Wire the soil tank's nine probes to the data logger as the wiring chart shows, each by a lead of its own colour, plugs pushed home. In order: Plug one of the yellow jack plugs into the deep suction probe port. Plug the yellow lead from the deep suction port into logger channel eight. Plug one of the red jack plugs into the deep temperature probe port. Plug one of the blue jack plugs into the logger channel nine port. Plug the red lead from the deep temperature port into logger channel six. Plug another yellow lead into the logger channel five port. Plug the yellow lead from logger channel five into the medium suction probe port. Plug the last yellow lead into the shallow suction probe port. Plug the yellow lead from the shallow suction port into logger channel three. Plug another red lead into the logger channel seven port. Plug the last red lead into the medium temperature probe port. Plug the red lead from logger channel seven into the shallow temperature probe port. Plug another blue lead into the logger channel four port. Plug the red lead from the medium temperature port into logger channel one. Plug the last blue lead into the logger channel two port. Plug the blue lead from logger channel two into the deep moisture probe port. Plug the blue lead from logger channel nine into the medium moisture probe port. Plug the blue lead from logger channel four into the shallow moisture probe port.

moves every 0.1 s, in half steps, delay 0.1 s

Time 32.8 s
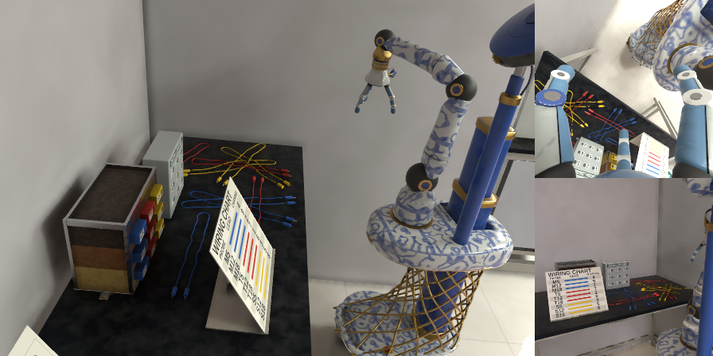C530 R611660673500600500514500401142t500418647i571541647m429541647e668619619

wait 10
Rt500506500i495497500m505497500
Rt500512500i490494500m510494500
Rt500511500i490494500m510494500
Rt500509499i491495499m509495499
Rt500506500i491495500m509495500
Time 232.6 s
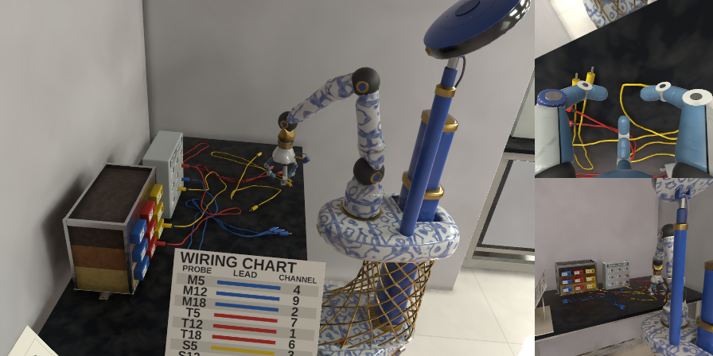C530 R531734648499600500419499441050t500467634i529517634m471517634e589620621

hold
hold
hold
R490502490494508500500t500503499i498498499m503498499
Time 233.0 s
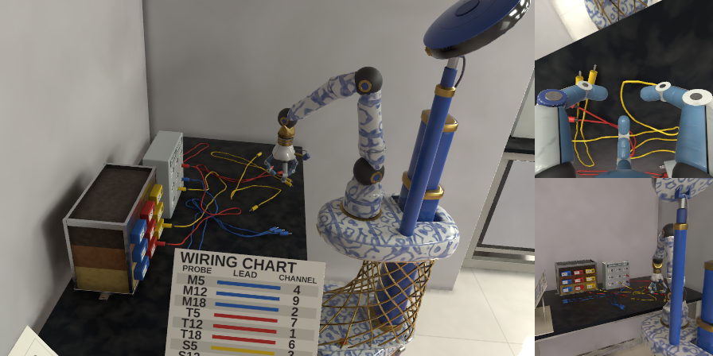C530 R531731648500600500419500441050t500467634i529517634m471517634e591620621

R476504480488520498500t500509499i493495499m508495499
R462506470480530498500t500511499i490494499m511494499
R452508462474538502500i495497499m505497499
R448510456470542504500t500505500i495497500m505497500
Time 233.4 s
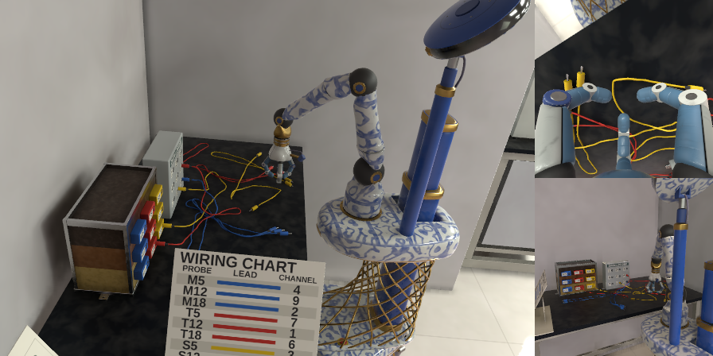C530 R526732644500600492412496453036t500475633i523513633m478513633e585621620

R444512452468546508500t500502499i498499499m502499499
R442512450468548510500t500503498i495497497m504497497
R442510450468548512500t500498500i499500500m501500500
R446508454470544516500t500500499i497498499m503498499
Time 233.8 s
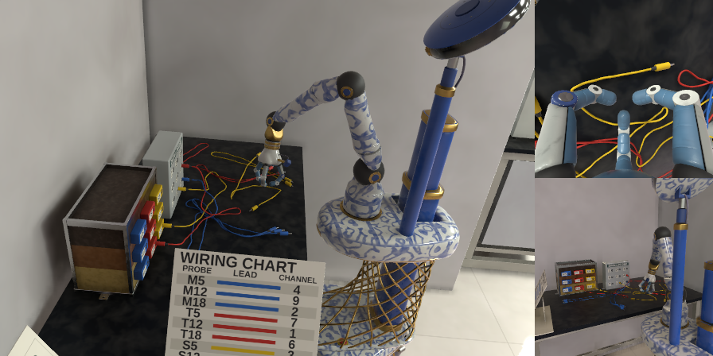C530 R514735634490595472402485486025t500480632i518510632m482510631e576624619

R454508460476538516500t500499501i501500501m499501501
R466506468482530514500t500502499i498499499m502499499
R476504476486522510500t500500501i501501501m499501501
R488502488492512506500
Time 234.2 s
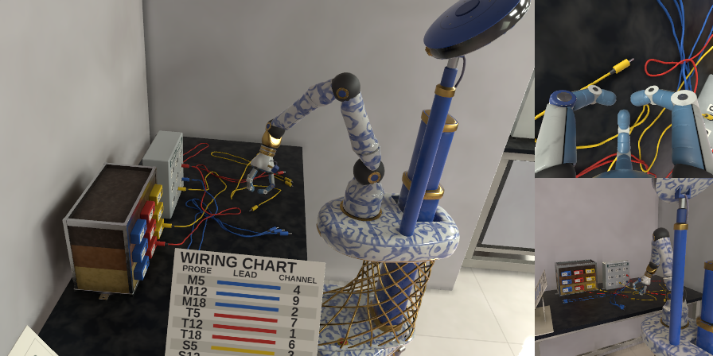C530 R503737625471588462404476517023t500480632i517509631m483510631e573625619

hold
hold
R508512480
R514524458
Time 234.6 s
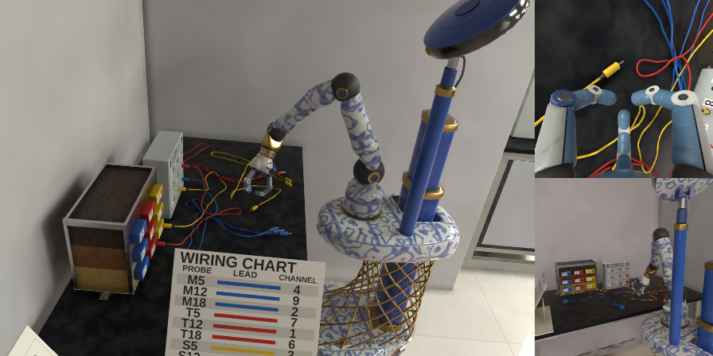C530 R501737624467586461406474523025t500480632i517510632m483510632e573625620

R518532450500500502500
R516536454
R510536472
R504530490t500503500i498499500m502499500
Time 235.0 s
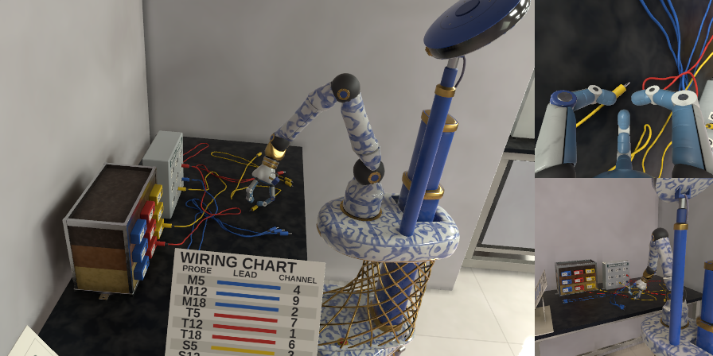C530 R504743614466586461406474523025t500479632i518510632m483510632e572626618

R502520500t500505500i496498500m504498500
R500510502
R496510502t500503501i496498500m503497500
R496512500t500503501i500500501m503497500
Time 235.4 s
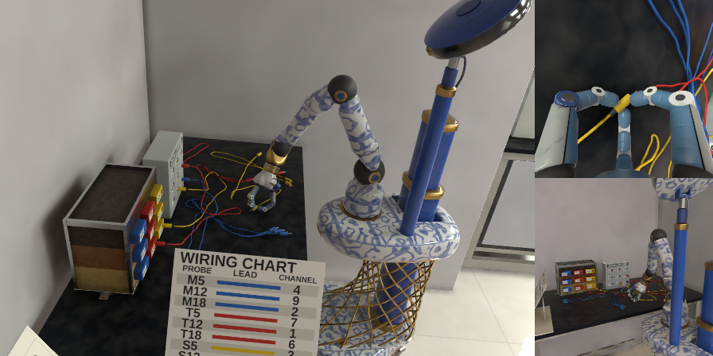C530 R505747613467586460406475523017t500484631i515509632m486509632e570627617

Rt500499500i498499499m501499499
Rt500500499i495497498m503498498
Rt500500499
R496510500
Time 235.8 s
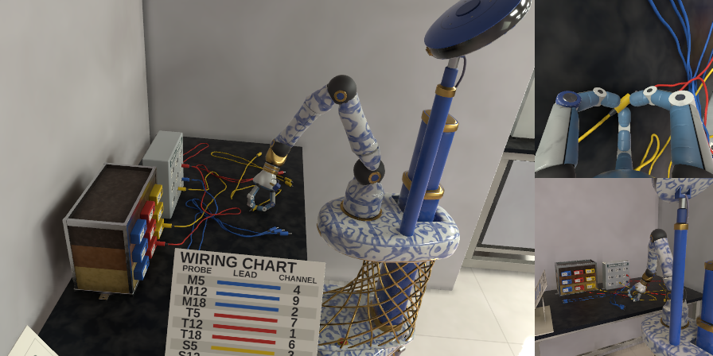C530 R505747613467586460406474523015t500485631i515508632m488508631e570627617

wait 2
R498486500
R496462502500502502500
R492438502494510506500t500502500
R482430502490520510500t500501500i500501501m501499500
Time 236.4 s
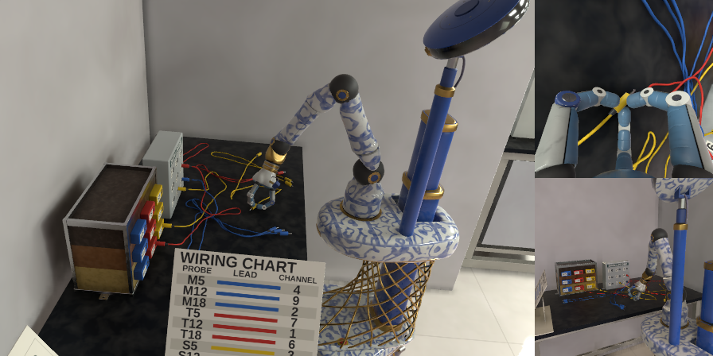C530 R504742613466585461407474524012t500485631i511506630m488508631e576624618

R468440502484532516500t500502500i501501501m501498499
R456454502480544522500i500500501
R448460504480552526500
R442460504484552526500
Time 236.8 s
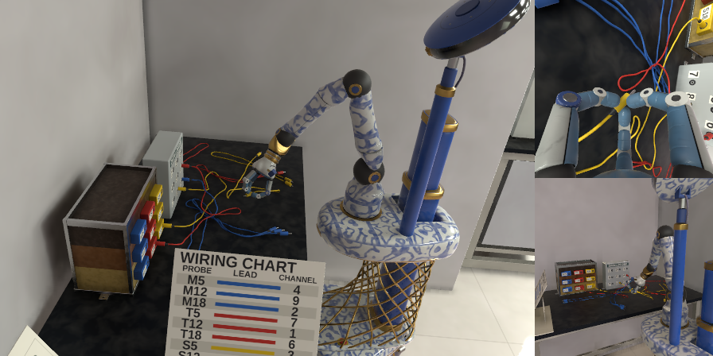C530 R498731614448577462418468547012t500485632i511507631m488508632e582622620

R426452509490552524500t500502499i499499499m502497499
R406444511494554518500t500503499i498499499m503497498
R396440511498548508500m504497498
R396442509500538498500t500504498i498499499m504496497
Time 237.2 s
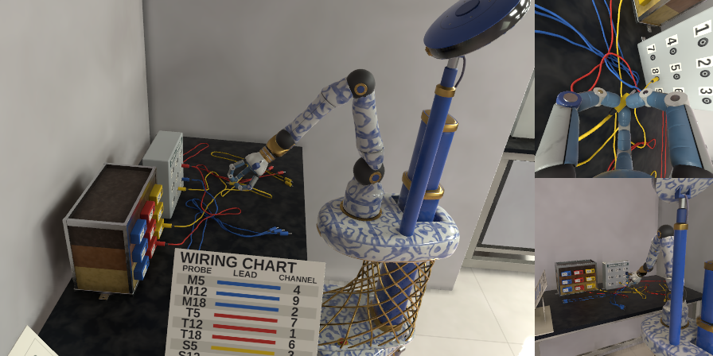C530 R481721616426565481447462576011t500486632i510506631m488508632e584621618

R420456507502524496500
R446470508502514498500m504496497e478508504
R464478506500510498500t500503498i500500501e482508472
R470484502500508498500i501501501m503496498e484510450
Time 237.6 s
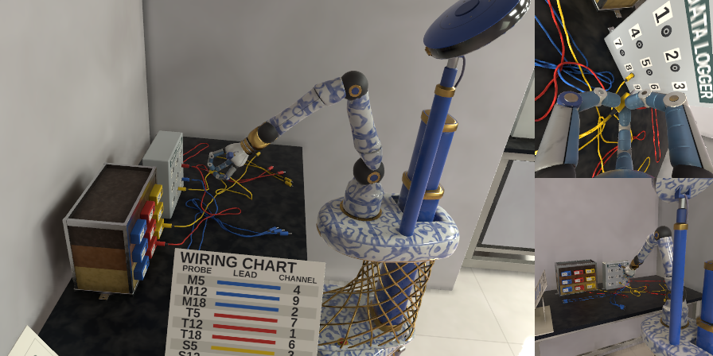C530 R465713618425567496462463585010t500486632i509505630m488508632e579623618

R472484500500508496500e484512450
R472486504500508496500
R472488506502508496500
R470492504502508498500
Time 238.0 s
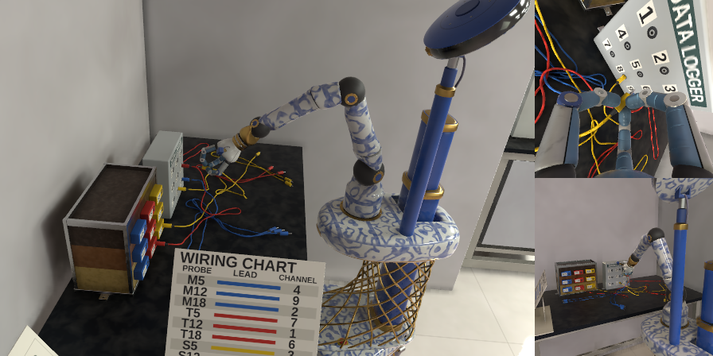C530 R458710619427568499466464587010t500486632i510506631m488508633e575626608

R456512502502508498500
R444536504500508496500
R450548504500506498500t500502498i501500501
R468546500
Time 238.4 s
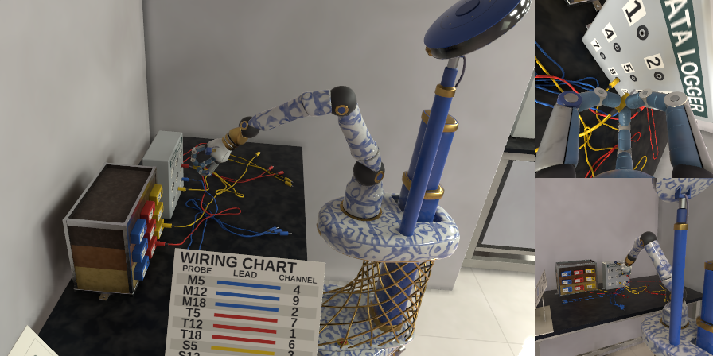C530 R448714620430571504470464588010t500486632i510506631m489508633e563634599

R486526502t500503498i500500501m503496497
R496510500i499500500m504496497
Rm503497497
hold
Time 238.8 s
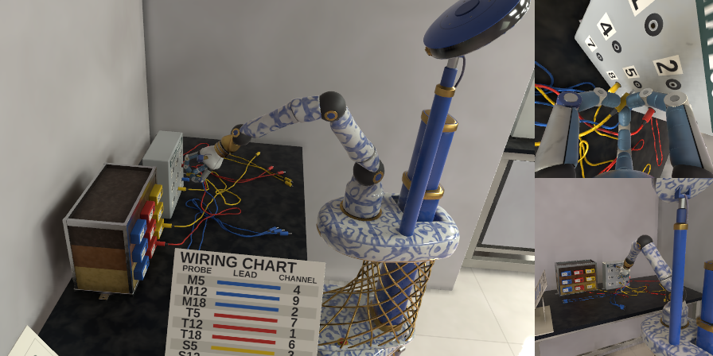C530 R445719621429570505471464589011t500486632i510506632m489508633e560635601

R500500500i501500500
R490504504500500498500
R476510508500498496500
R474512510
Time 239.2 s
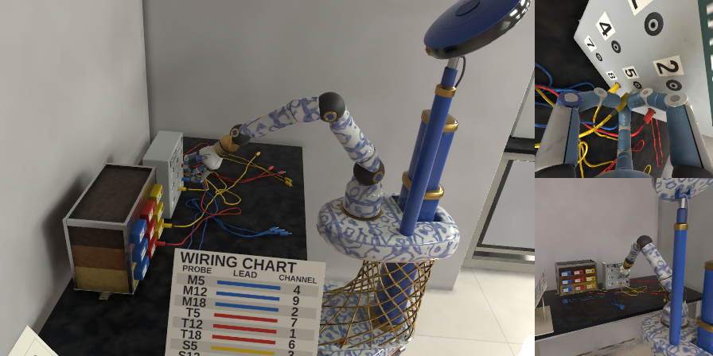C530 R444720621430571505470465589011t500486632i511506632m489508632e559636600

R482512510t500502499m502497498
R490510508
R492508506500500500500i499500500
R494502504
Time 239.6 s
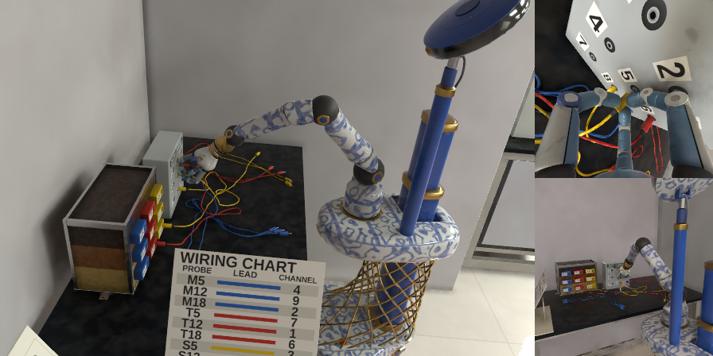C530 R440722623430572504469465588011t500486632i511506632m489508632e555639601

R496498500
R496496498
Rt500503498m503497497
R498498500
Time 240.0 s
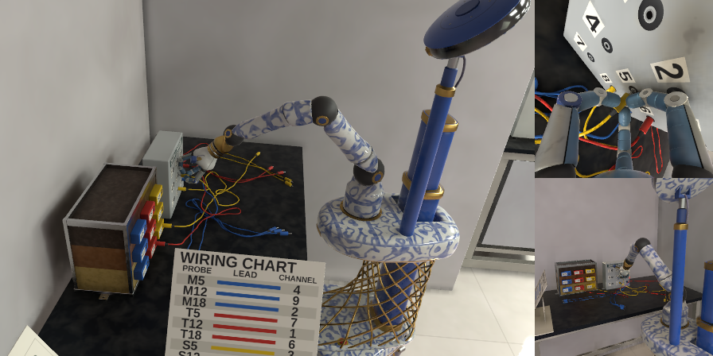C530 R439722623430572504469465588011t500486632i510506631m488508632e554640601

R498498500m504496497
Rt500504497i499499499m505496496
Ri499499500
hold
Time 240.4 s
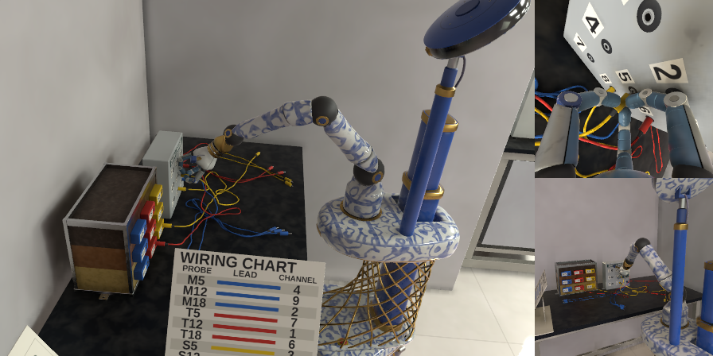C530 R439722623430572504469465588010t500486632i510506631m488508632e554640601

Rm504496497
Rt500505497m506495496
R496500500500500504500t500508495i495497497m509493493
R496498500500500508500t500510493i492495494m512491490
R494498500500500510500i493495495
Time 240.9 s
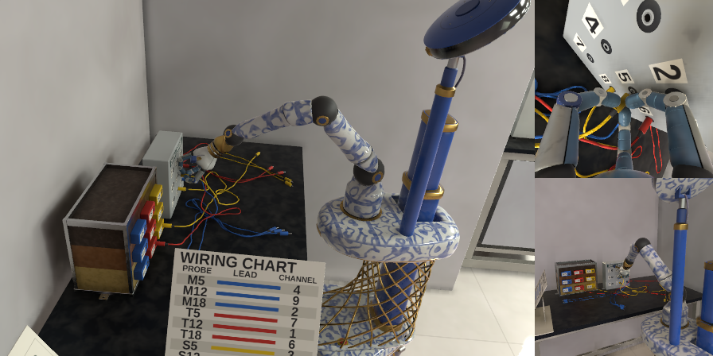C530 R439722623430571504470465588010t500486632i509506631m488508632e554640601

R494500500500500510500i495497497
R492504500500498510500i498499500
R494502500500498510500
R496508500502500510500t500510492i500500502m512490489
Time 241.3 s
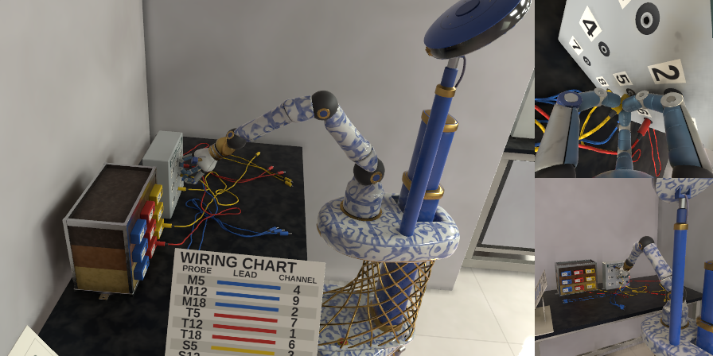C530 R438722623425566504472462588007t500486632i505503627m489508632e555637609

R494498498500500510500e495504622
R492488500500498510500t500510492i501500504m512489489e501506582
R492488500e500504534
Re498502510
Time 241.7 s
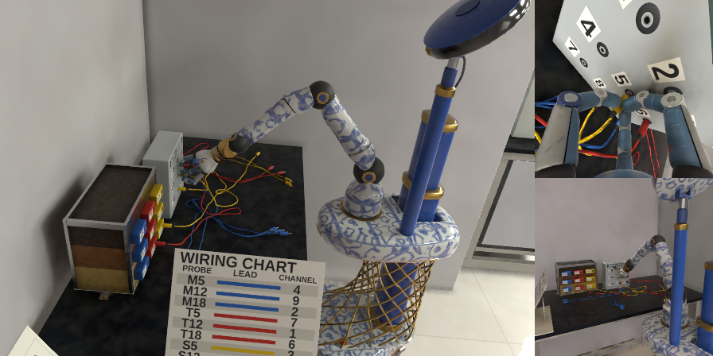C530 R438721623421561505475460588007t500486632i506504628m489509632e555637629

R496498498498500500500
Ri498499500m511489489
hold
hold
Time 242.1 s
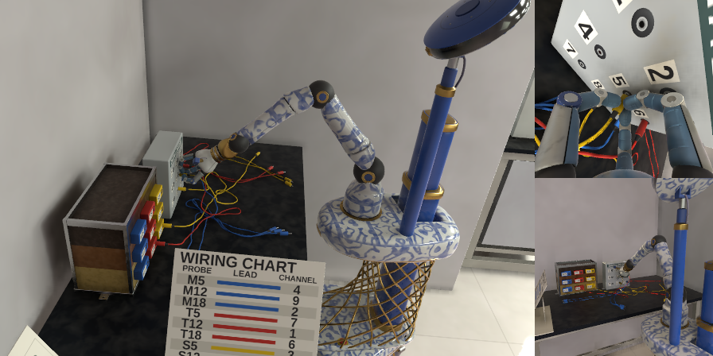C530 R438721623420560505475460588008t500486632i507504630m489509632e555637630

R500500500t500509493i499500500m510491491
R502500502t500503498m504496497
R504506502502500504500t500499500i501500500m499500500
R504506500502500512500i501501500
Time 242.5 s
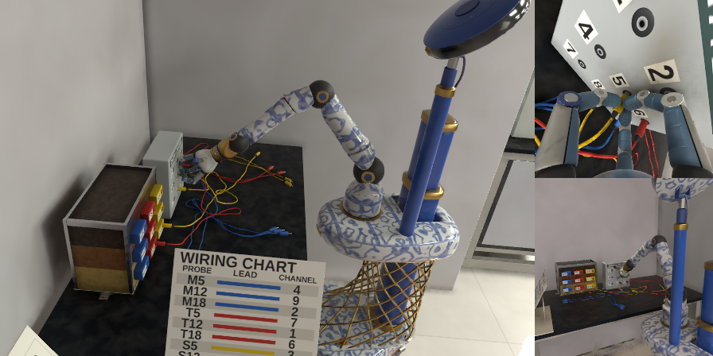C530 R438721623420560505475460588008t500486632i507504630m489509632e555637632

R504506502500500516500t500498500i502501500m498501500
R504504500500498518500t500497500i502501500m497501500
R504506498500498518500t500496500i503502500m497502500
R502504498500500518500m498501500
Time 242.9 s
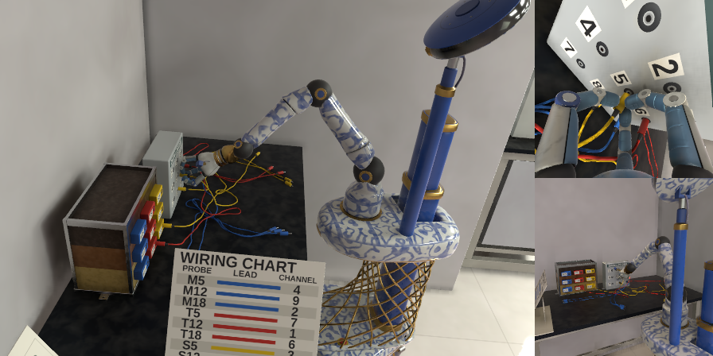C530 R439721623415552505479457588013t500484632i509505630m487510632e554639640

R502506498500500516500t500499500i502501500
R504506498500498516500i503501500
R504506500500498516500i503502501m499499500
R504506500500500514500i503502501
